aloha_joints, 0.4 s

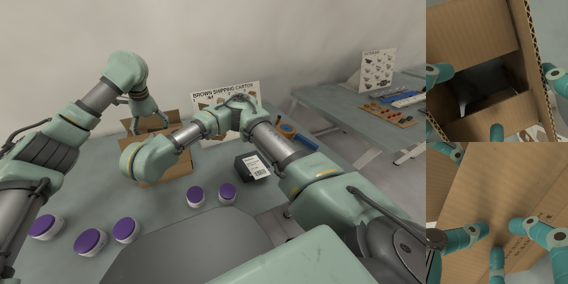R joints 88 6 -93 120 90 -137 -21, 509 40 204, 78 0 -62, -62 1 -78, 29, tips 0 -18 145, 21 11 147, -22 13 148. L joints 84 8 -61 73 116 -142 -59, 620 49 236, 23 5 -97, 95 19 24, 98, tips 0 56 147, 50 -30 146, -49 -28 147. Torso joints 315. Base. Head -20 44. Camera 103 -29 593, 67 -25 -70, -35 -94 0
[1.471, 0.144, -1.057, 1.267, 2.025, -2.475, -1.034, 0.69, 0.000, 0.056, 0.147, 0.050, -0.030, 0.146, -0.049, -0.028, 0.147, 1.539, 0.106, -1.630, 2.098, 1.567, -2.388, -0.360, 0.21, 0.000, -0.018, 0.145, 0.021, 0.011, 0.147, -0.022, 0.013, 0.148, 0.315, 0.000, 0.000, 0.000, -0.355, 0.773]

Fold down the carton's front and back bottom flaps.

[1.463, 0.157, -0.962, 1.186, 2.078, -2.481, -1.297, 0.57, 0.000, 0.048, 0.146, 0.049, -0.029, 0.147, -0.049, -0.028, 0.147, 1.577, 0.135, -1.510, 1.993, 1.582, -2.306, -0.578, 0.21, 0.000, -0.024, 0.147, 0.020, 0.011, 0.147, -0.020, 0.009, 0.147, 0.314, 0.000, 0.000, 0.000, -0.355, 0.773]
